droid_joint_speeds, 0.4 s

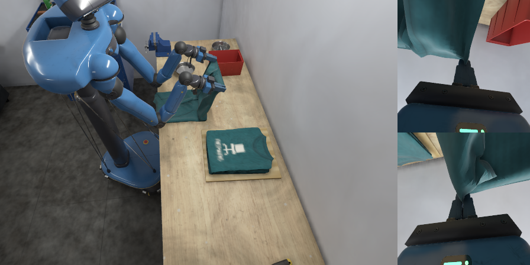R joints -11 25 128 -11 -87 6, 640 -146 1136, 92 -1 -40, 1 100 0, 7. L joints -15 26 127 -13 -87 6, 642 118 1136, 92 -1 -40, 1 100 0, 2. Torso joints 609. Base. Camera 344 -1028 1991, 11 57 -81, 99 -15 3

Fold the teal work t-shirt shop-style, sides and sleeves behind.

[0.06, 0.14, -0.47, 0.05, 0.22, 0.02, 0.92, 0.07, 0.15, -0.49, 0.06, 0.23, 0.04, 1.00, 0.000, 0.000, 0.000, 0.000]
